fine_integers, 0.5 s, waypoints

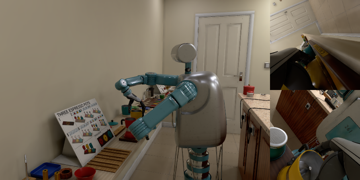R 440 -48 156, 0 0 -100, -97 -25 0, 79, tips 8 1 124, 26 95 125, 7 95 125. L 434 -43 44, 90 -29 -34, 31 95 0, 76, tips 15 -3 124, 24 -96 127, 5 -92 125. Base. Camera -18 1403 551, 30 -94 -16, -95 -31 0
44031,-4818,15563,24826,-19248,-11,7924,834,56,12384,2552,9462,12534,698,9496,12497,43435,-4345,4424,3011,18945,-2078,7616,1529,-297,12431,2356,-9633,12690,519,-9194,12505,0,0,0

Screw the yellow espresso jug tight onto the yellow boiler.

44013,-4865,17882,13544,-28388,69,9546,1352,-934,12391,2447,10213,12535,702,10356,12498,43403,-4462,4308,3088,18936,-2108,6151,1575,-4399,11834,2261,-8037,12869,618,-6988,12202,-3,1,0
